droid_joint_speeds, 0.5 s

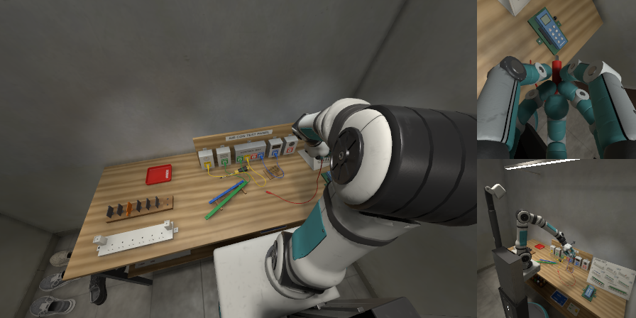R joints 25 -3 131 125 -44 13, 403 -316 347, 6 -65 -76, -100 -2 -5, 19, tips 0 -22 146, 19 -6 146, 7 6 144, 12 -17 93, -7 -4 144. Torso joints 784. Base. Head -14 49. Camera 16 168 878, 64 -16 -75, -24 -97 0

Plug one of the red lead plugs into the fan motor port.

[0.31, 0.55, -0.10, -0.27, 0.85, -0.10, 0.90, 0.000, 0.000, 0.000, 0.000, 0.000, 0.000, 0.000, 0.000, 0.000, 0.000, 0.000, 0.000, 0.000, 0.000, 0.000, 0.000, 0.000, 0.000, 0.000, 0.00, 0.00]
